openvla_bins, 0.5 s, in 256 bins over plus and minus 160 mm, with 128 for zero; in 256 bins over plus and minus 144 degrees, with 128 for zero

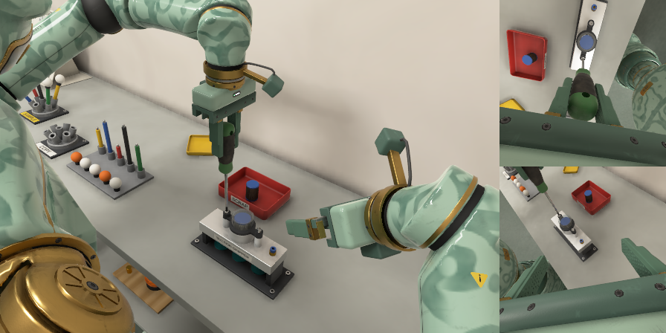R 116 73 512, -31 13 94, 93 -18 33, 110. L -45 -39 648, -4 82 58, -62 43 -66, 32. Base. Camera 614, 5 -82 -57

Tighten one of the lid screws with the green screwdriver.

128 128 128 128 128 128 255 130 128 129 125 172 158 50 128 128 128
